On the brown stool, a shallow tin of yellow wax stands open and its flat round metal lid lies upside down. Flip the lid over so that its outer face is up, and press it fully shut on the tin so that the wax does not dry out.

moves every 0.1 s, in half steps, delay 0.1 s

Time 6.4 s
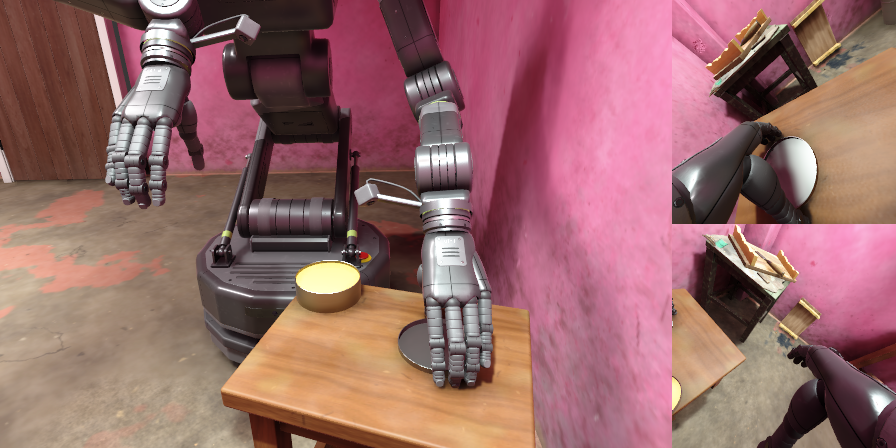C524 R449542384500600500491500400096t515479618i521615618m504615620r487616616l472614596e378467425 L528593365500600497507503600096t515520619i521388621m504387621r487386618l472390599e545531466

Lt500491504r500507502l500504503
L500504504t500491503i500504501m500507501r500504500
L500506504500500500500i500502501m500505501r500502500l500501501
L500504504t500492503i500502501
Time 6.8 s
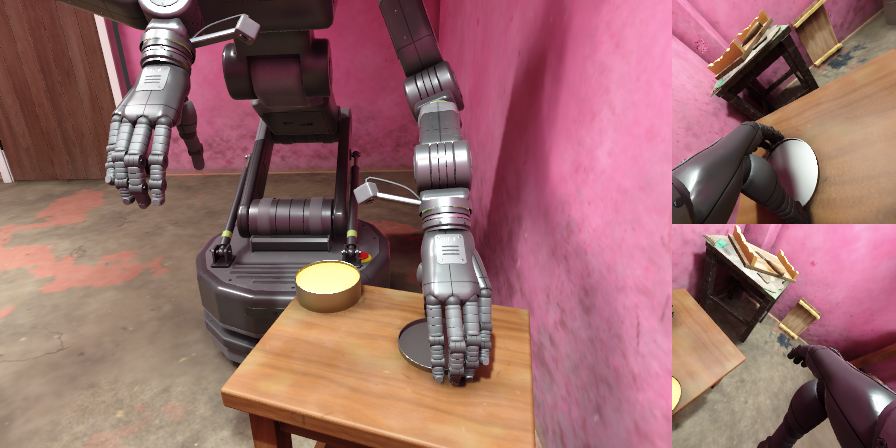C524 R449542384500600500491500400096t515479618i521615618m504615620r487616616l472614596e378467425 L528593365500600497507503600096t515516622i521397625m504392624r487396621l472397603e545531466

Lt501493502
L502502505i500501500
Lt501498501i500499500
Lm500498500
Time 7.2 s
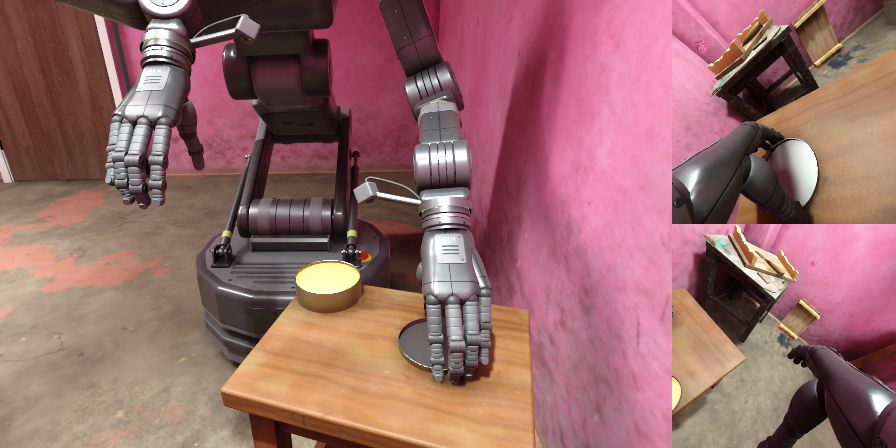C524 R449542384500600500491500400096t515479618i521615618m504615620r487616616l472614596e378467425 L528592365500600497507503600096t515515622i521397625m504394625r488398621l472399604e545531466

L501502503t500487503i500501500m500499500r500501500l501501500
Lt500484504i500503501
Lt500486504m500501500
hold
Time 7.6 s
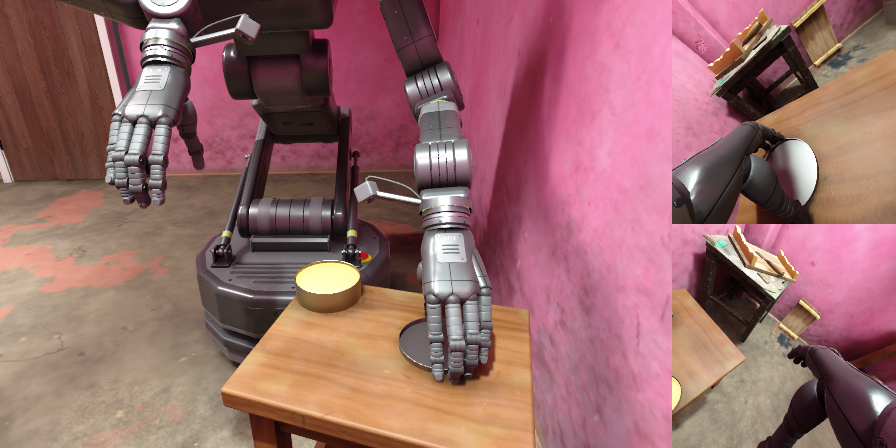C524 R449542384500600500491500400096t515479618i521615618m504615620r487616616l472614596e378467425 L528592365500600497507503600096t514513623i521397625m504393625r488399621l472400604e545531466

Li500504501m500501500
hold
R499498502
hold
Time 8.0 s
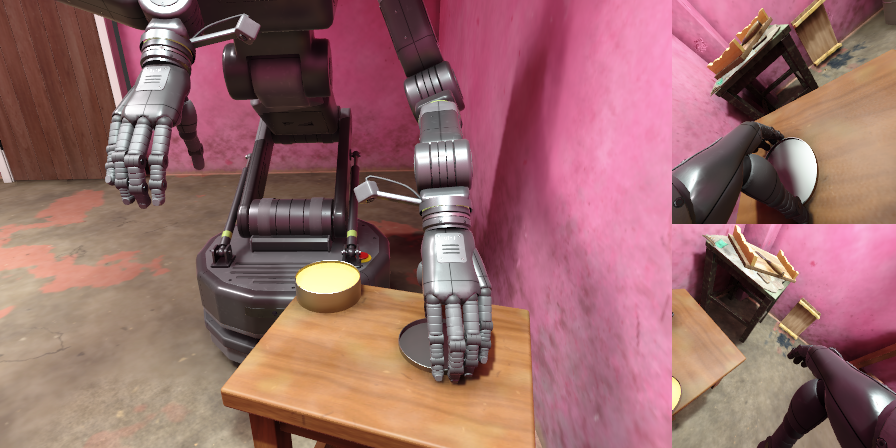C524 R449542384500600500491500400096t515479618i521615618m504615620r487616616l472614596e378467425 L528592365500600497507503600096t514512623i521396625m504394624r488399621l472400604e545531466

Lt501489503i499506502
hold
R500498500501500498500 L501498503
R502498501502500496500 L501492503
R504498500504502493500 L499476502t500490502i500505501
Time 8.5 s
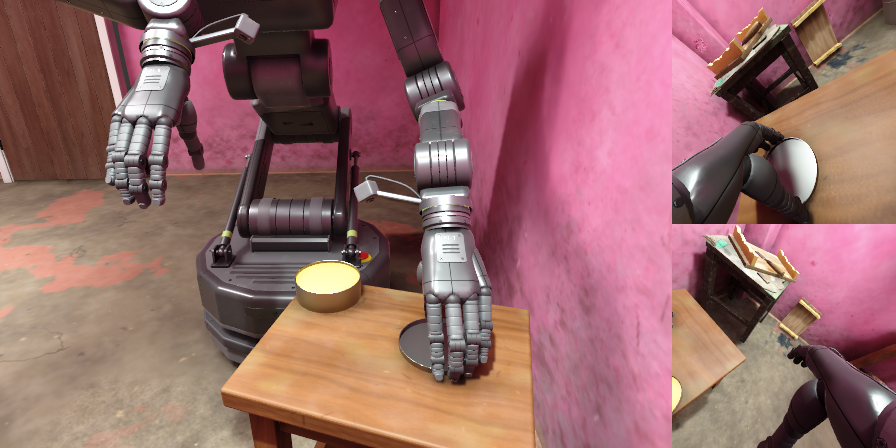C524 R449542384501600501491501400096t515479618i521615618m504615620r487616616l472614596e378467425 L528592365500600497507503600096t515511623i521396625m504394625r488399621l472400604e545531466

R510498498507504490500 L498458504496500503500
R515498496511506483500 L497444505495500511500
R522500496516506477500 L497442510493500519500
R525504495518508473500 L497442510490502529500
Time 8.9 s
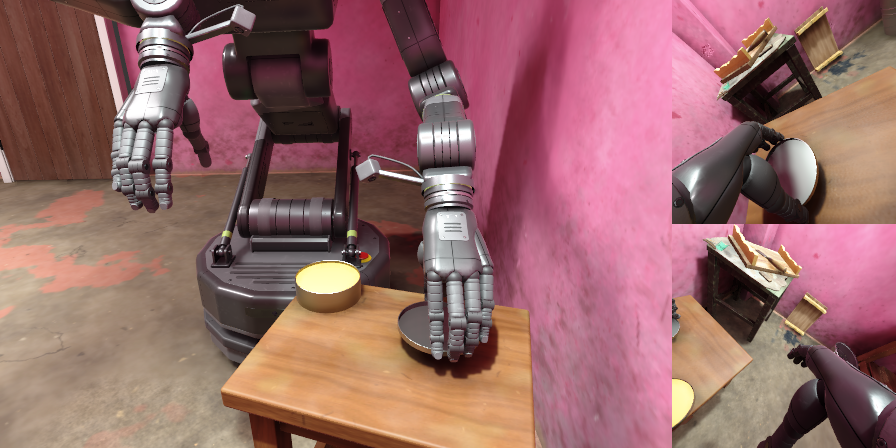C524 R452543383509599506488508401096t515479618i521615618m504615620r487616616l472614596e378467426 L527584366495600495506505600096t514511623i521397625m504394625r488399621l472400604e547531468

R529504492521510470500 L494444513488502534500
R530504493521510470500 L493448514486502538500
R531502491520510470500 L490450515486500538500
R533504492521510468500 L491452518486500538500
